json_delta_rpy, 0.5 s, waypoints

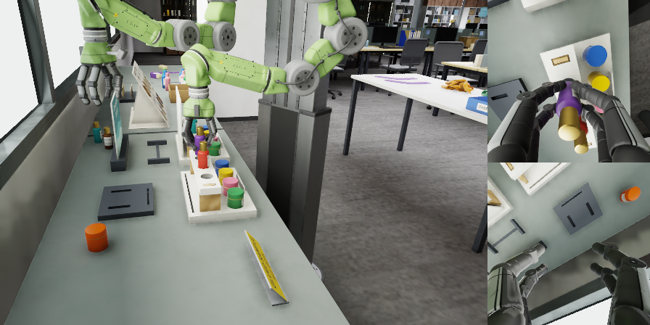R 565 -154 299, 0 0 -100, 88 47 0, 72, tips 18 -44 146, 18 44 146, -18 44 146, -18 -44 146. L 344 -2 146, 0 1 -100, -67 74 1, 6, tips 19 11 147, 18 -12 146, -18 -14 146, -18 14 146. Base. Camera 991 823 536, -66 -64 -39, -71 71 3

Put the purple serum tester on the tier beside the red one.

{"right": {"position": {"x": 0.4, "y": 0.1, "z": -0.3}, "thumb": {"thumb_x": 0.0, "thumb_y": -0.2, "thumb_z": 0.0}, "index": {"index_x": 0.0, "index_y": 0.3, "index_z": 0.0}, "middle": {"middle_x": 0.0, "middle_y": 0.4, "middle_z": 0.0}, "ring": {"ring_x": 0.0, "ring_y": -0.4, "ring_z": 0.0}}, "left": {"position": {"x": 0.6, "y": -0.5, "z": -2.4}, "rotation": {"roll": -0.2, "pitch": -0.1, "yaw": -0.1}, "grip": 0.00, "thumb": {"thumb_x": 0.0, "thumb_y": -5.5, "thumb_z": -2.5}, "index": {"index_x": 0.0, "index_y": 8.0, "index_z": -2.5}, "middle": {"middle_x": 0.0, "middle_y": 7.5, "middle_z": -2.5}, "ring": {"ring_x": 0.0, "ring_y": -6.5, "ring_z": -2.5}}, "base": {"forward": 0.0, "left": -0.1, "turn_left": 0.0}}
